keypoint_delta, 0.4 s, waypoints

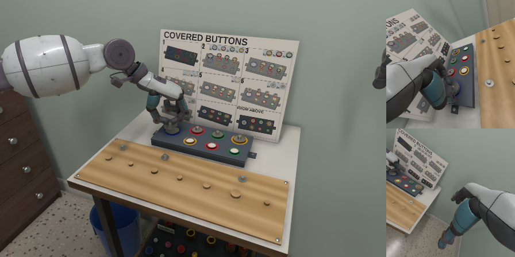R 272 161 307, 0 100 0, 34 0 94, 119, tips 21 -14 152, 30 130 154, 6 130 155. L -72 437 687, 7 100 0, -99 7 -12, 0, tips 24 -43 134, 27 -69 136, 9 -55 80. Camera 486, 0 55 83, 100 1 0

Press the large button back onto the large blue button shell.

R500500500500500500499500500 L504510503499501501499501501t501495497i501505497m500500499
